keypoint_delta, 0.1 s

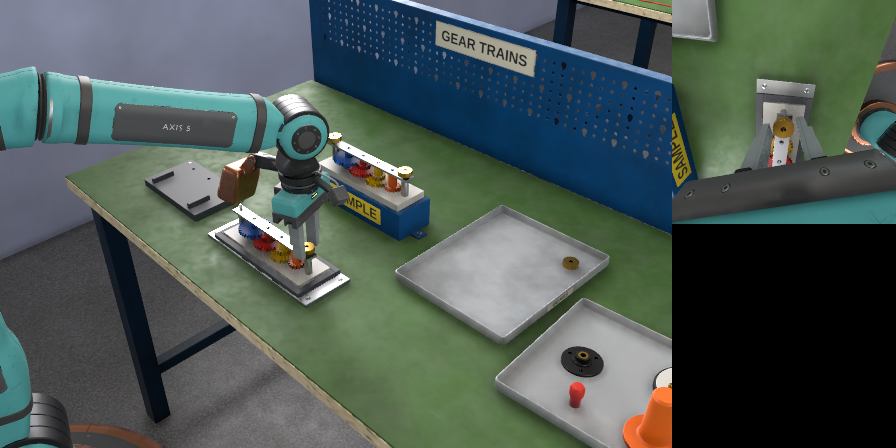R -85 752 1043, 0 100 0, -49 0 -87, 35. Camera 834, -3 56 83, 100 5 0

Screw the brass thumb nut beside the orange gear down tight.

R501500500465500506532500493
